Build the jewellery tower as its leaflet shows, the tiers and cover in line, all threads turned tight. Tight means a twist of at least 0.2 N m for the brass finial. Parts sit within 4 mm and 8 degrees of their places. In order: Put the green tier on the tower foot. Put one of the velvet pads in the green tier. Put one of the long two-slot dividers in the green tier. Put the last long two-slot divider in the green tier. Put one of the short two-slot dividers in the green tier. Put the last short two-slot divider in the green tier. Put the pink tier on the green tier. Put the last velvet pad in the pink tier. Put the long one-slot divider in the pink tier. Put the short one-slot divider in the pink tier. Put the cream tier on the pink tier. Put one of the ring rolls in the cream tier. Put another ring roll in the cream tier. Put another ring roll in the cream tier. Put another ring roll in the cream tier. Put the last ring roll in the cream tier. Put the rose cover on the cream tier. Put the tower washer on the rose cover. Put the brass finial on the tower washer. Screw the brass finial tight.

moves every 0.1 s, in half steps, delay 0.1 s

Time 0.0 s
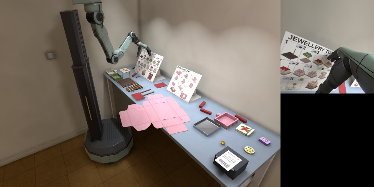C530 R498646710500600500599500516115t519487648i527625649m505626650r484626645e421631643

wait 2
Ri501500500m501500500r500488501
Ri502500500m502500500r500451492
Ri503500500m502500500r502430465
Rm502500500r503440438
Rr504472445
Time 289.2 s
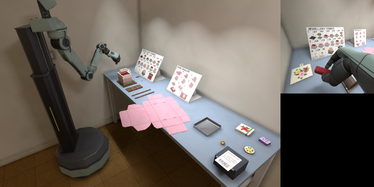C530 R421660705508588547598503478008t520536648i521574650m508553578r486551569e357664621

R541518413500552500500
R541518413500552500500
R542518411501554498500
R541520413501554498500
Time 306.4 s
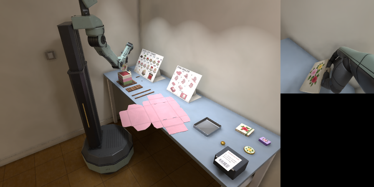C530 R437680753501600500444500583010t522535629i524575631m508554576r486551568e429649653

hold
R500500500
hold
hold
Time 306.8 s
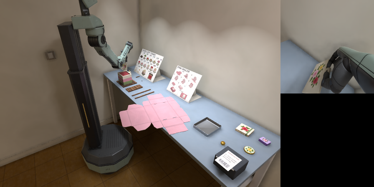C530 R436678752500600500444500583010t522535629i524575631m508555576r486551568e429648653

hold
R503482495500504500500
R506462492500508500500
R510438487502512501500
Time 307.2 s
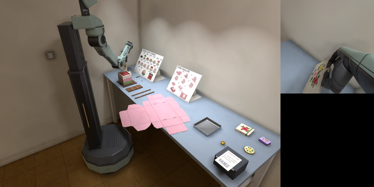C530 R436677752500600500445500584010t522535629i524575631m508555576r486551568e429648653

R513420482500516500500
R514408480500520500500
R514404480500520500500
R515404478499520502500
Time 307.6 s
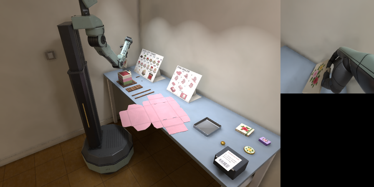C530 R439660748500600501456499590010t522535629i524575631m508555576r486551568e431647654

R515404478497520501500
R513408482498518499500
R512420484498516499500
R509440486500512500500
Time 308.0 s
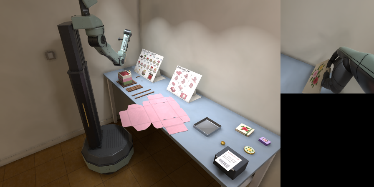C530 R442640744500600501470499595010t522535629i524575631m508555576r486551568e433642658

R506460492500508500500
R504480495
hold
hold
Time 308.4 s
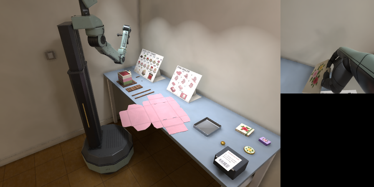C530 R443630742500600501476499597010t522535629i524575631m508555576r486551568e435638661

hold
hold
B494500498
B484500493
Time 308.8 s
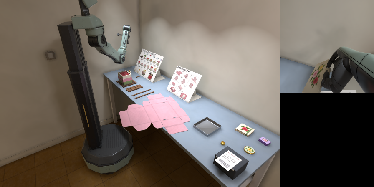C530 R443630742500600501476499597010t522535629i524575631m508555576r486551568e435638661

B473500488
B464501483
B456501479
B450501477
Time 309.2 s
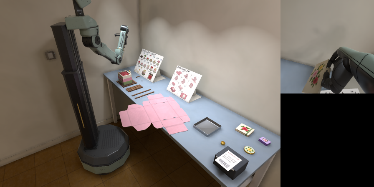C530 R435630737500600501481499598010t522535629i524575631m508555576r486551568e423638657

R500500500 B445501476
B443501474
B443501474
B447501475
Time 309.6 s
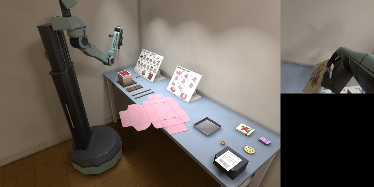C530 R424630731500600501487499599010t522535629i524575631m508555576r486551568e408638653

B452501478
B459501482
B467501486
B477500490
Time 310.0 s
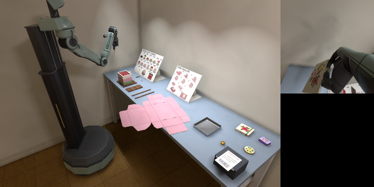C530 R412630725501600501494499600010t522535629i524575631m508555576r486551568e389638648

B489500496
B497500496
B500500491
R503500499 B501500482
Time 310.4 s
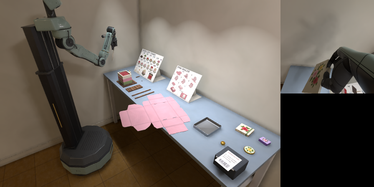C530 R412630725501600501496499600010t522535629i524575631m508555576r486551568e387638648

B501500473
B500500465
B500500457
R504500497 B500500450
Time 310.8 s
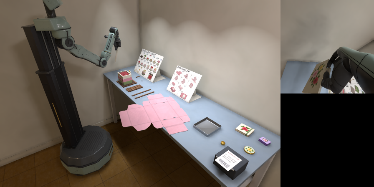C530 R426630714501600501507499600010t522535629i524575631m508555576r486551568e394638640

B500500445
B500500441
B500500438
B500500436
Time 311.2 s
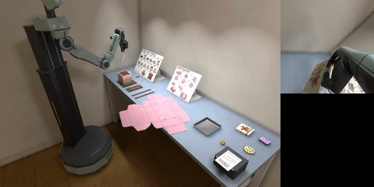C530 R446630696501600501522499598010t522535629i524575631m508555576r486551568e401638630

R500498500500502500500 B500500435
B500500436
B500500438
B500500441
